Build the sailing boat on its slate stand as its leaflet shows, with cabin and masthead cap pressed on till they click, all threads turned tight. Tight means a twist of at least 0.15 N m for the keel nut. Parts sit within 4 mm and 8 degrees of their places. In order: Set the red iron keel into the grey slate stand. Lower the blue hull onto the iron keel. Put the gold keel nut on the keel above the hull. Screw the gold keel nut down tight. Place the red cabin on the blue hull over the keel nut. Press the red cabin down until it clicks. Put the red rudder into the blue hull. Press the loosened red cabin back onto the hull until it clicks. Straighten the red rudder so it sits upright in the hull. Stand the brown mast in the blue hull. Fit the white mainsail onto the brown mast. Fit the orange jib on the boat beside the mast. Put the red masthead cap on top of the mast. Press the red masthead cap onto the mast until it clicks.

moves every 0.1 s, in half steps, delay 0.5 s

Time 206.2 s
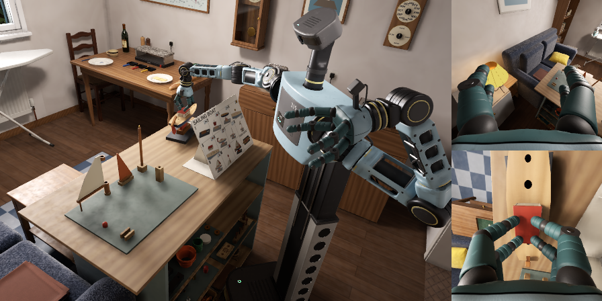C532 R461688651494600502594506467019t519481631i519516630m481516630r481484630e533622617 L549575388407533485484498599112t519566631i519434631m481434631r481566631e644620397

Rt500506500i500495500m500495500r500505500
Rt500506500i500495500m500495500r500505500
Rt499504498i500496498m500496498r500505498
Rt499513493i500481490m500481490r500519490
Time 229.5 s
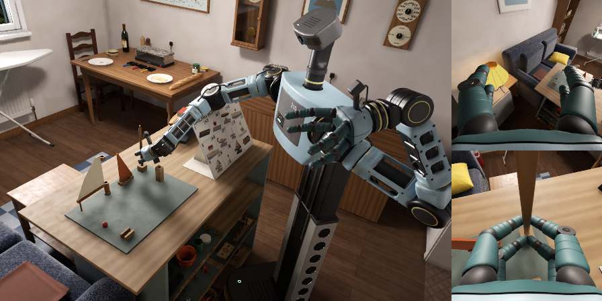C532 R426705550446564555572500570007t519489630i519511630m481506628r481494628e503633569 L549575387407533485484498599112t519566631i519434631m481434631r481566631e644620398

R501452503
R501468503m500499500r500501500
R501482503
hold
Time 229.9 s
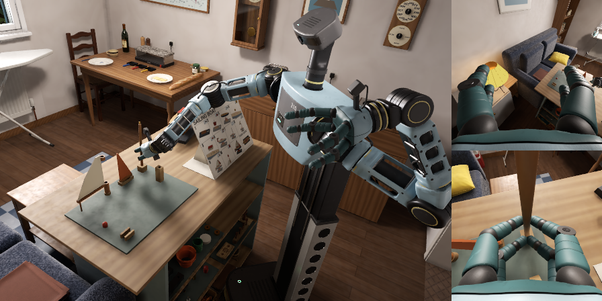C532 R426699550446564554571501570007t519489630i519512631m481506629r481493628e502630572 L549575387407533485484498599112t519566631i519434631m481434631r481566631e644620398

hold
hold
R507490520500504500500
R515482540500510500500
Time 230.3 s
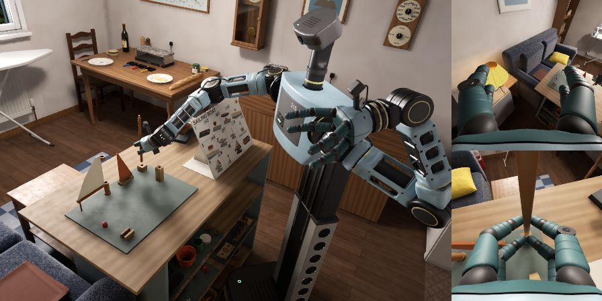C532 R426693550446564554571501570008t519488631i519512631m481507629r481493629e502627574 L549575388407533485484498599112t519566631i519434631m481434631r481566631e644620398

R525468569500520500500
R534458592500526500500
R538450608500532500500i500493497
R541446618500534500500t500505498i500491496m500497498r500503498
R542448621501534498500t500506498i500489496m500495498r500505498
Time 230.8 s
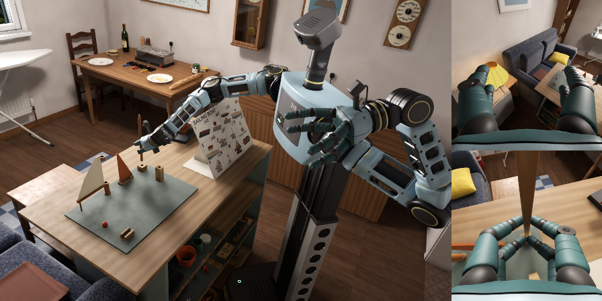C532 R427692552447564556573500569008t519488631i519512631m481507629r481493629e502627576 L549575387407533485484498599112t519566631i519434631m481434631r481566631e644620398

R543448623501534498500t500508497i500488495m500494497r500506497
R543448623501536498500t500509496i500486494m500492496r500508496
R545450624500536500500t500510496i500485493m500491495r500509496
R544452626500536500500
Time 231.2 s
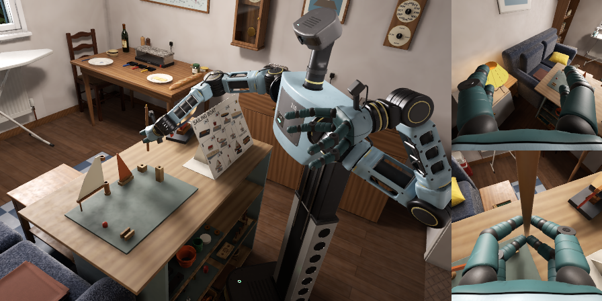C532 R433684568456564563583501556008t519488631i519512631m481507629r481493629e505623587 L549575388407533485484498599112t519566631i519434631m481434631r481566631e644620398

R544454626500536500500
R544454626501536498500i500484493
R544456626501538498500t500506498i500489496m500496499r500504499
R544460626503538499500t500505498i500491496m500498499r500502499
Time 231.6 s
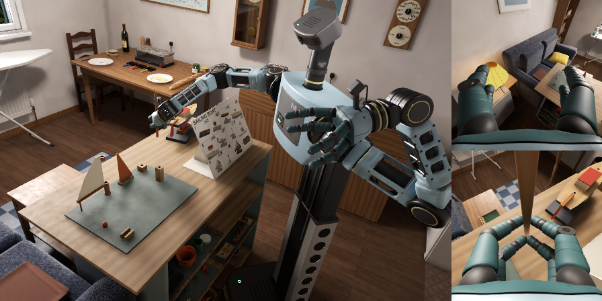C532 R440676588470565570592500540007t519489630i519512631m481506628r481494628e511618599 L549575388407533485484498599112t519566631i519434631m481434631r481566631e644620398

R544464626503536499500t500504498i500492497m500499499r500501499
R544466626502536501500m500499499r500501499
R546470628500536500500t500504499i500493498m500499500r500501500
R547476629500536500500
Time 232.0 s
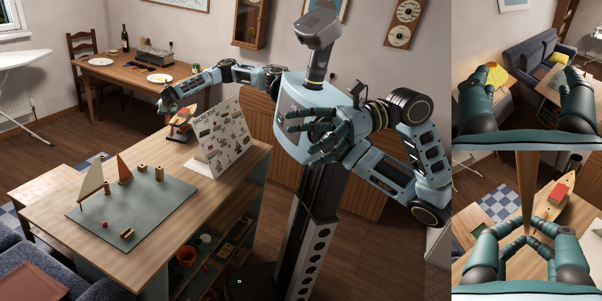C532 R447669609484565574598500520007t519489631i519512631m481506628r481494629e518615608 L549575388407533485484498599112t519566631i519434631m481434631r481566631e644620398

R547484629500536500500i500492497
R546496628500536500500t500505498m500498499r500502499
R544512626500536500500t500506498i500491496m500497498r500503498
R539534611502532501500t500507498i500489496m500495498r500505498
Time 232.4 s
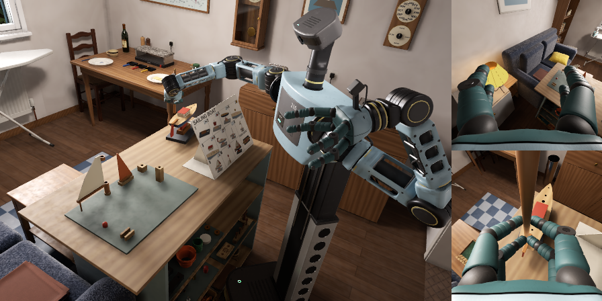C532 R453664627498565576600500502007t519488630i519512631m481507629r481493629e523613612 L549575388407533485484498599112t519566631i519434631m481434631r481566631e644620397

R533554589503526499500t500508497i500488495m500494498r500506498
R522562560502516501500i500487494m500493497r500507497
R513560533t500508497
R507540511t500507497i500488495m500495498r500505498
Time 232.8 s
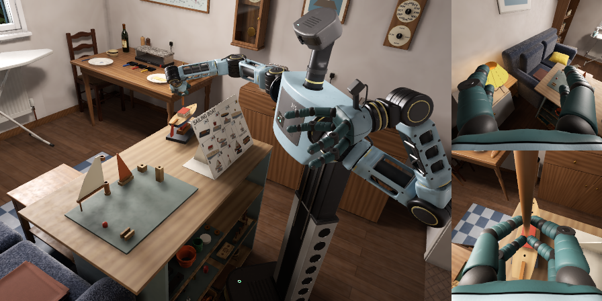C532 R461662651516566574598499479007t519488631i519512631m481507629r481493629e527612615 L549575388407533485484498599112t519566631i519434631m481434631r481566631e644620397

R504520501500500500500t500506498i500490496m500496499r500504499
Rt500505498i500492497m500498499r500502499
R503500499t500503499i500495498m500501500r500499500
hold
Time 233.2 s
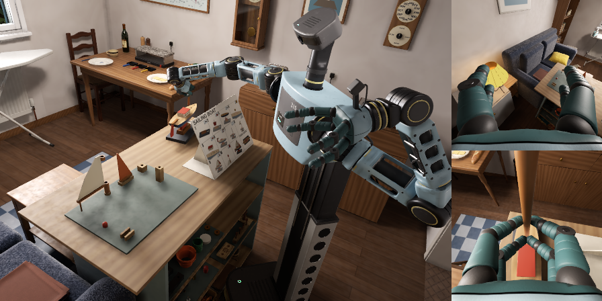C532 R466672663525565572595499467007t519489631i519512631m481506629r481494629e525615613 L549575388407533485484498599112t519566631i519434631m481434631r481566631e644620397

hold
hold
hold
R501496496
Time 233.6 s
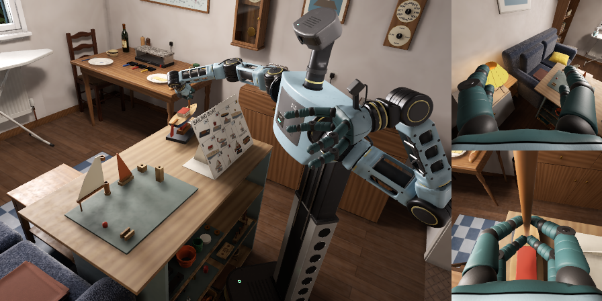C532 R466674664526565572594499467008t519489631i519512631m481507629r481492629e524616613 L549575388407533485484498599112t519566631i519434631m481434631r481566631e644620397

hold
hold
hold
hold
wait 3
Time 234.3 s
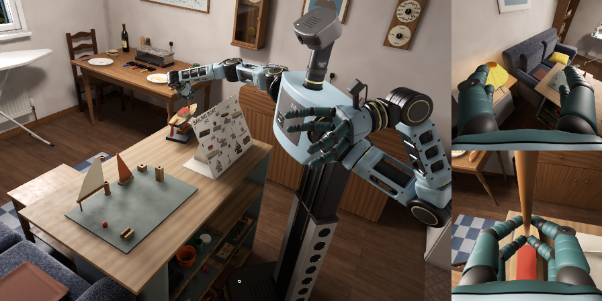C532 R466674663525565572595499467008t519489631i519512631m481507629r481492629e524616613 L549575388407533485484498599112t519566631i519434631m481434631r481566631e644620397

R503506499501500503500
R503514499
R502518501
R502516501
R502514501
R503512499
R503508499
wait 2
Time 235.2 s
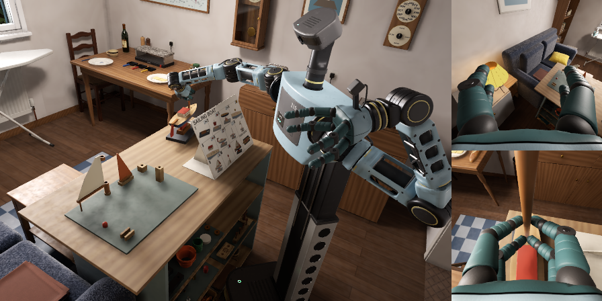C532 R466676663525565572594500467008t519489631i519512631m481508629r481492629e524617612 L549575388407533485484498599112t519566631i519434631m481434631r481566631e644620397

hold
R503506499
R502514501499500502500
R502522501
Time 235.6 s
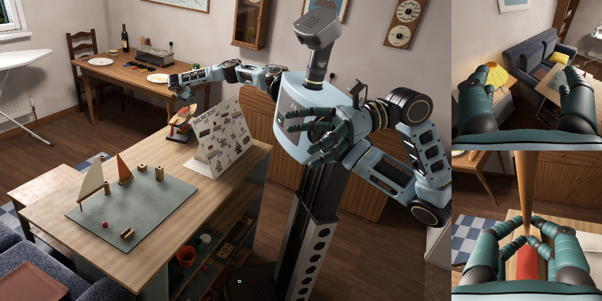C532 R466678663525565572595500467008t519489631i519512631m481508629r481492629e523618612 L549575388407533485484498599112t519566631i519434631m481434631r481566631e644620397

R503526499
R503528499
R503524499
R503516499
R503508499
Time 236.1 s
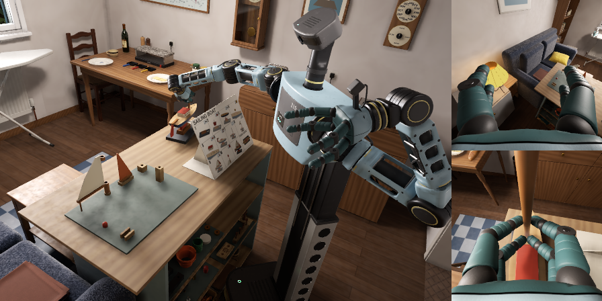C532 R466679663525565572594500467008t519489631i519512631m481508629r481492629e523618612 L549575388407533485484498599112t519566631i519434631m481434631r481566631e644620397

hold
R503500499498500499500i500493498m500499500r500501500
R502500501t500505498i500492497m500497499r500503499
Ri500490496m500496498
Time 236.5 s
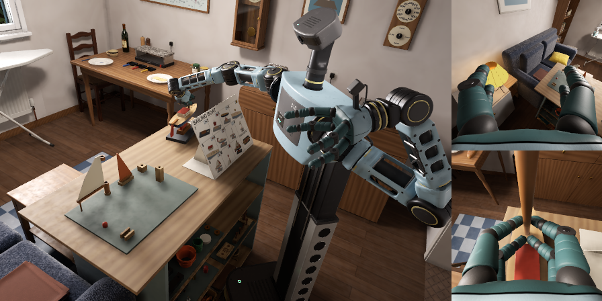C532 R466684663524565572594501467008t519489631i519512631m481508629r481492629e522620610 L549575388407533485484498599112t519566631i519434631m481434631r481566631e644620397

Rt500506498m500496498r500504498
Ri500489496m500495498r500505498
Rt500507498i500488496m500495498r500506498
Rt500504499i500494498m500497499r500503499
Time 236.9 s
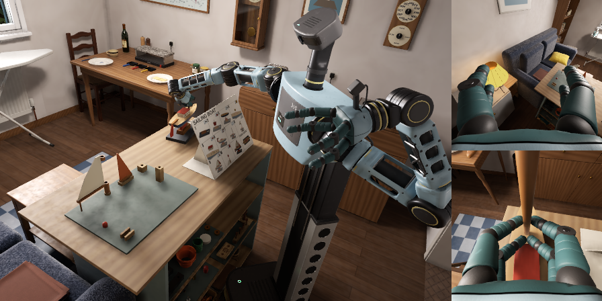C532 R466685663525565572594500467008t519489631i519512631m481507629r481492629e522620610 L549575388407533485484498599112t519566631i519434631m481434631r481566631e644620397

Rt500500499i500501500m500501500r500499500
Rt500498500i500503500m500502500r500497500
Rt500496500i500504500m500504500r500495500
Rt500494500i500505500m500507501r500493501
Rm500508501r500493501
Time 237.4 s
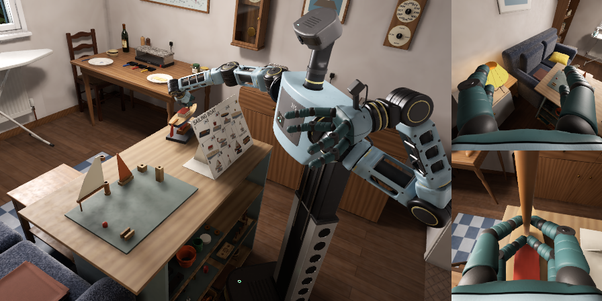C532 R466685663525566571594500467007t519489631i519512631m481506629r481494629e522620610 L549575388407533485484498599112t519566631i519434631m481434631r481566631e644620397

Ri500502500m500507502r500494502
Rr500496501
R500494494t500493500i500507500m500510501r500490501e498490499
R497484484
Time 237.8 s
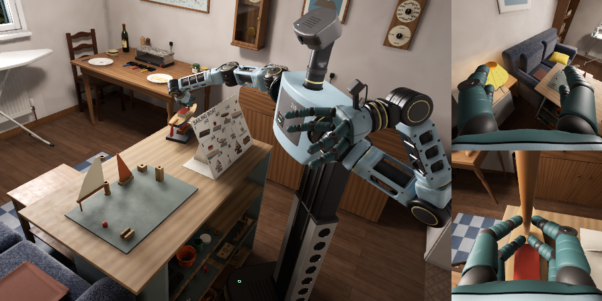C532 R466685663525566571594500467015t519485631i519516631m481510629r481489629e522620610 L549575388407533485484498599112t519566631i519434631m481434631r481566631e644620397

R492472471
R488460457
R485458454
R487460456
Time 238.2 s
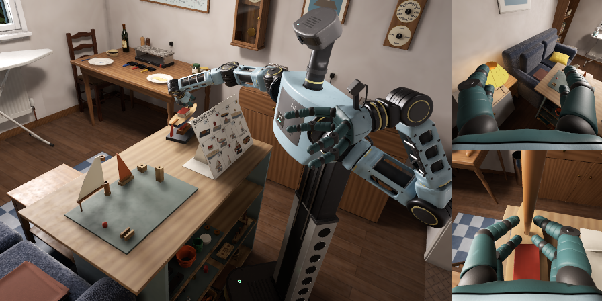C532 R466685663525566571594500467023t519480631i519519631m481518631r481482631e522620610 L549575388407533485484498599112t519566631i519434631m481434631r481566631e644620397

R490470469
hold
hold
hold
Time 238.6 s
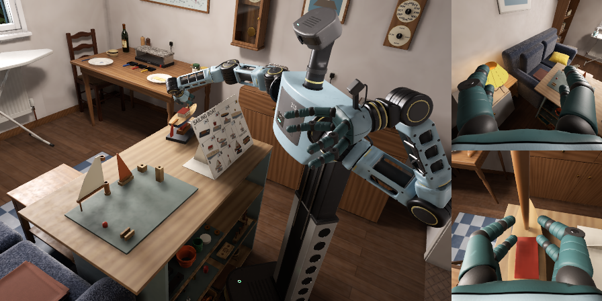C532 R463680657524566571595500467034t519475631i519525631m481525631r481475631e522617610 L549575388407533485484498599112t519566631i519434631m481434631r481566631e644620398

hold
hold
hold
hold
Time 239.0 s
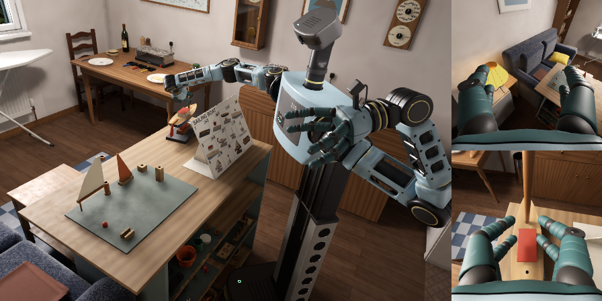C532 R462676654525566571595500467034t519475631i519525631m481525631r481475631e521616610 L549575388407533485484498599112t519566631i519434631m481434631r481566631e644620398

hold
hold
B502502500
B504504500
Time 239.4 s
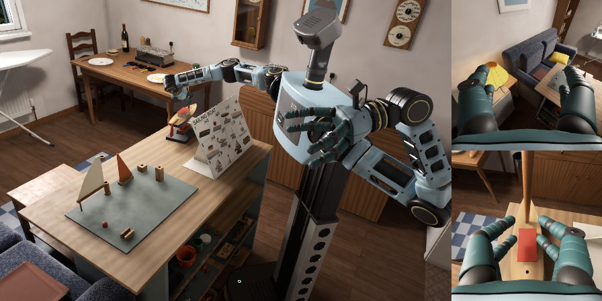C532 R462676654525566571594500467034t519475631i519525631m481525631r481475631e521616610 L549575388407533485484498599112t519566631i519434631m481434631r481566631e644620398

B505505500
B506506500
B506506500
R503498499 B506506500
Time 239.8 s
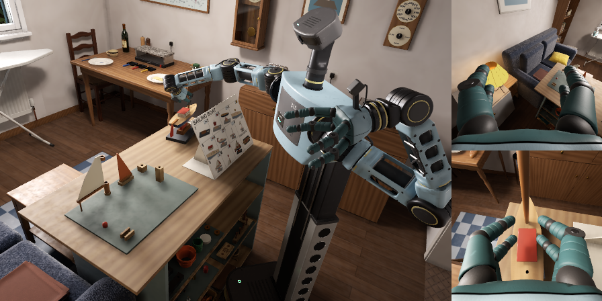C532 R462676654525566571595500467034t519475631i519525631m481525631r481475631e521616610 L549575388407533485484498599112t519566631i519434631m481434631r481566631e644620397

B504504500
B502503500
hold
hold
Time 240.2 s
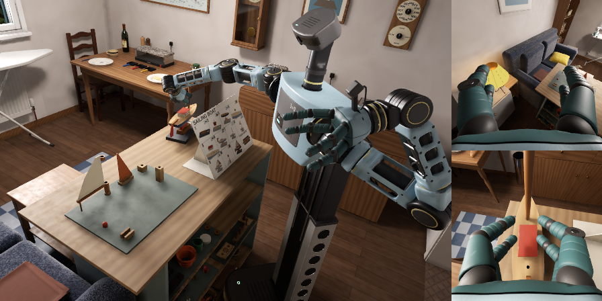C532 R460676650525566571594500467034t519475631i519525631m481525631r481475631e519616607 L547575385407533485484498599112t519566631i519434631m481434631r481566631e642620394

hold
B501500500
B502501500
hold
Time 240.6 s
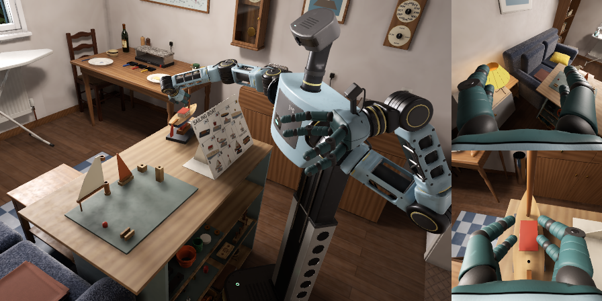C532 R459676649525566571595500467034t519475631i519525631m481525631r481475631e519616606 L546575383407533485484498599112t519566631i519434631m481434631r481566631e642620393

B502502500
B502502500
B502503500
B502502500
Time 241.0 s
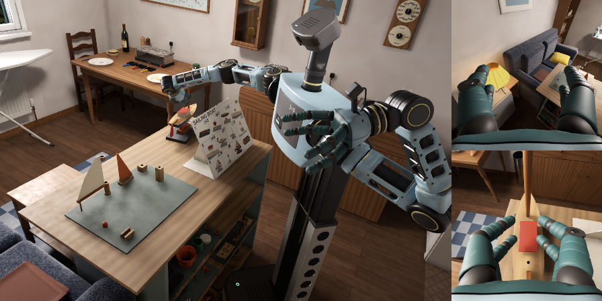C532 R459676649525566571594500467034t519475631i519525631m481525631r481475631e518616605 L547575383407533485484498599112t519566631i519434631m481434631r481566631e641620393

B502503500
B503503500
B503503500
B503503500
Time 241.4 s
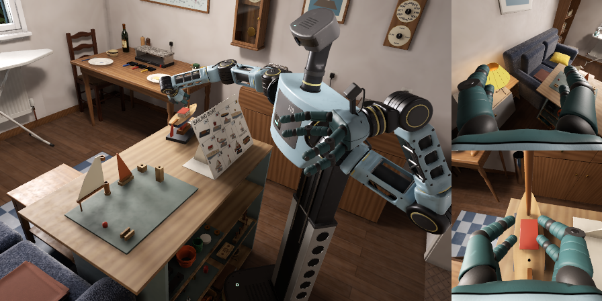C532 R459676648525566571594500467034t519475631i519525631m481525631r481475631e518616604 L546575382407533485484498599112t519566631i519434631m481434631r481566631e641620392

B503503500
B504504500
B504504500
B504504500
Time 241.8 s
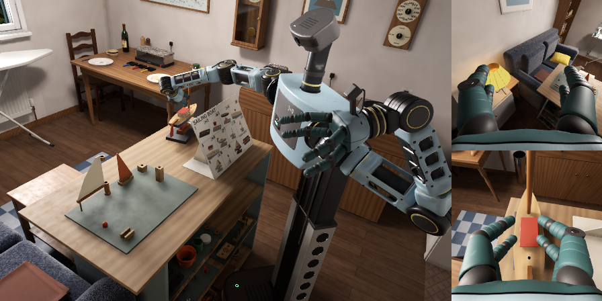C532 R458676646525566571595500467034t519475631i519525631m481525631r481475631e517616603 L545575381407533485484498599112t519566631i519434631m481434631r481566631e640620390

B503503501
B503504501
B504504500
B504504499
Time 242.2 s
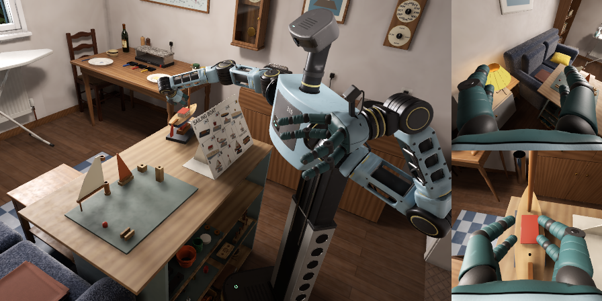C532 R457676644525566571594500467034t519475631i519525631m481525631r481475631e516616601 L544575379407533485484498599112t519566631i519434631m481434631r481566631e639620388

B504504500
B504504500
B504504500
B504504500
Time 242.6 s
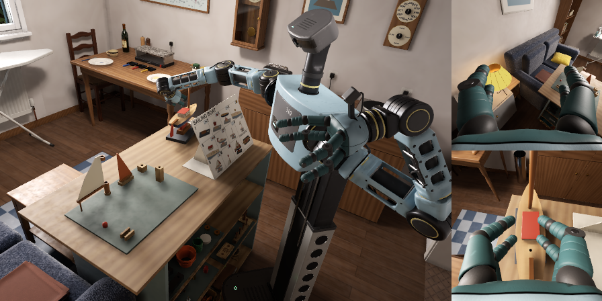C532 R456676642525566571595500467034t519475631i519525631m481525631r481475631e515616599 L543575377407533485484498599112t519566631i519434631m481434631r481566631e638620386

B504504500
B504504500
B504504500
B504504500
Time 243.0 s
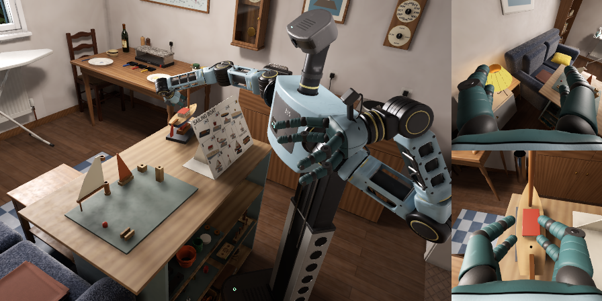C532 R454676640525566571595500467034t519475631i519525631m481525631r481475631e514616597 L542575375407533485484498599112t519566631i519434631m481434631r481566631e637620384

B503503500
B503503500
B503503500
B503504500
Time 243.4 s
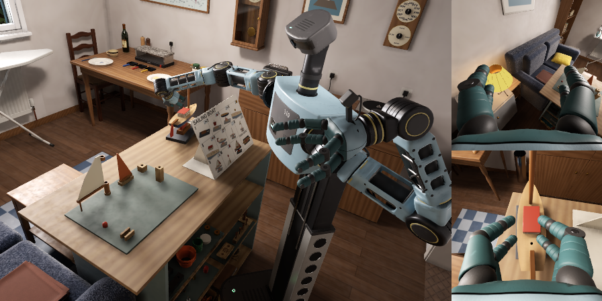C532 R453676639525566571595500467034t519475631i519525631m481525631r481475631e513616596 L541575373407533485484498599112t519566631i519434631m481434631r481566631e636620383

B503503500
B503503500
B503502500
B502502501
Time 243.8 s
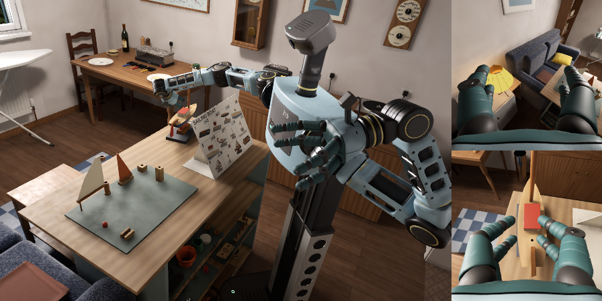C532 R452676637525566571595500467034t519475631i519525631m481525631r481475631e512616593 L540575371407533485484498599112t519566631i519434631m481434631r481566631e635620381

B502502501
B502502500
B502502499
hold
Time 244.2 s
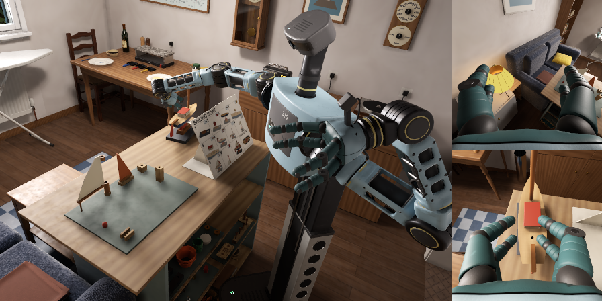C532 R451676635525566571595500467034t519475631i519525631m481525631r481475631e511616592 L539575369407533485484498599112t519566631i519434631m481434631r481566631e634620379

B501501500
hold
hold
B500501500
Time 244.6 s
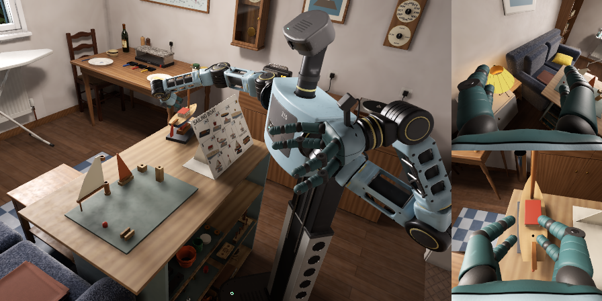C532 R451676634525566571595500467034t519475631i519525631m481525631r481475631e510616591 L538575369407533485484498599112t519566631i519434631m481434631r481566631e633620378

B505505500
B514514500
B524524501
B528530501
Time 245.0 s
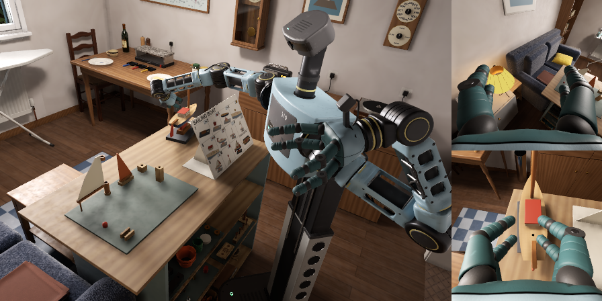C532 R451676634525566571595500467034t519475631i519525631m481525631r481475631e510616590 L538575368407533485484498599112t519566631i519434631m481434631r481566631e633620378

B526527501
B517517500
hold
hold
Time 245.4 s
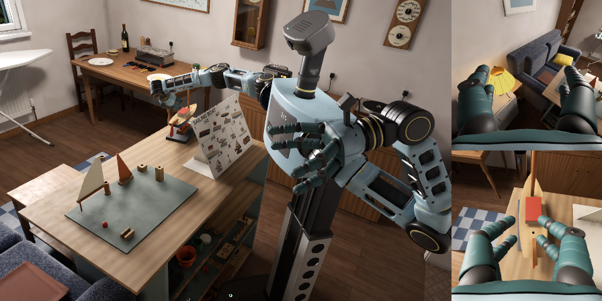C532 R448677629524566571595500467034t519475631i519525631m481525631r481475631e506616584 L536574364407532485484499599112t519566631i519434631m481434631r481566631e630620372

B499499500
B500501500
B501502500
B503503500
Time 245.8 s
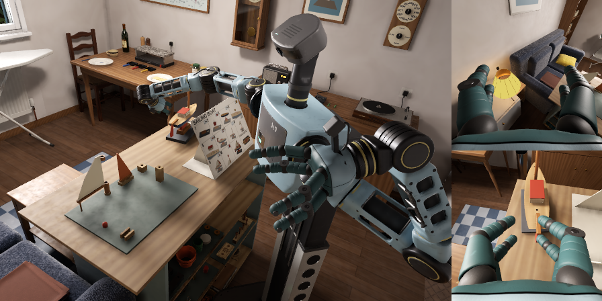C532 R440675614525565572595500468034t519475631i519525631m481525631r481475631e501616575 L527577348407533485483497599112t519566631i519434631m481434631r481566631e624620362

B504503500
B504504500
B503504500
B503504500
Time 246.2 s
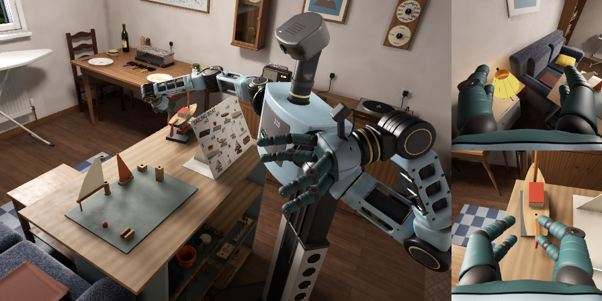C532 R442677619524566571595500468034t519475631i519525631m481525631r481475631e501616574 L530574354407532485484498599112t519566631i519434631m481434631r481566631e624620362

B504504500
B505504500
B506505500
B506506500
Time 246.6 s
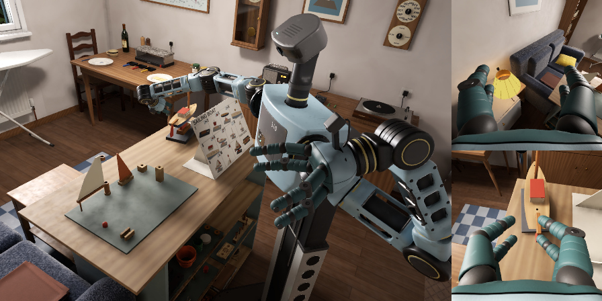C532 R440676615525566571595500468034t519475631i519525631m481525631r481475631e500616573 L528575350407533485484498599112t519566631i519434631m481434631r481566631e623620360

B506506500
B506506500
B506507500
B506507500
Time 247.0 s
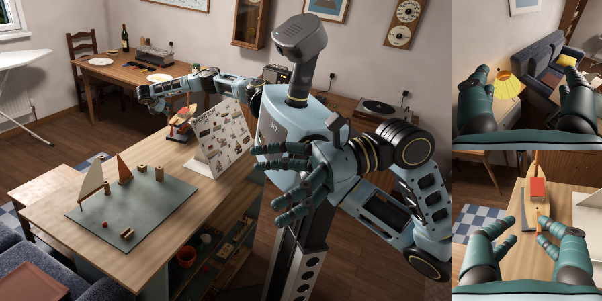C532 R439676614524566571595500468034t519475631i519525631m481525631r481475631e498616570 L527575348407533485483498599112t519566631i519434631m481434631r481566631e622620358

B507507500
B507507501
B507508500
B507508500
